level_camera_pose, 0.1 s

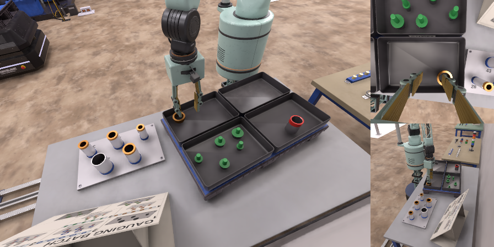R -27 535 533, 0 100 0, -94 0 -33, 68. Base. Camera 666, -6 77 64, 100 7 0
R493634383500600500406500467068 B500500500

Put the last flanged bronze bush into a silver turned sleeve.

R493627383500600500406500467068
